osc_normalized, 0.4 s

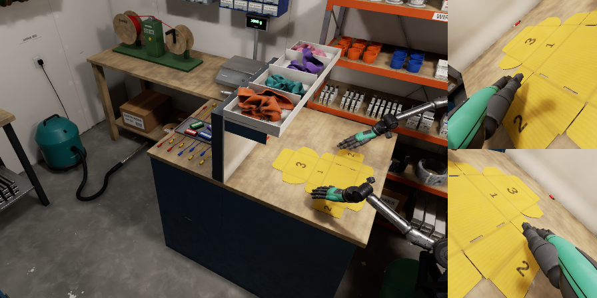R 589 -226 899, -4 9 -100, 95 31 -1, 28, tips 56 104 74, 27 141 100, 5 153 102, -17 142 101, -39 120 89. L 597 191 886, -4 -10 -99, -95 32 1, 30, tips 56 -104 75, 27 -144 96, 5 -154 102, -18 -145 97, -40 -123 85. Base. Camera 532 1271 1982, 39 -67 -63, -86 -51 1

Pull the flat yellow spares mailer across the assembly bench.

[0.051, 0.050, -0.033, 0.007, 0.003, 0.017, 0.41, 0.000, 0.000, 0.000, 0.000, 0.000, 0.000, 0.000, 0.000, 0.000, 0.000, 0.000, 0.000, 0.000, 0.000, 0.000, 0.003, 0.001, -0.002, 0.000, 0.000, 0.000, 0.38, 0.000, 0.000, 0.000, 0.000, 0.000, 0.000, 0.000, 0.000, 0.000, 0.000, 0.000, 0.000, 0.000, 0.000, 0.000, 0.000, 0.000, 0.000]
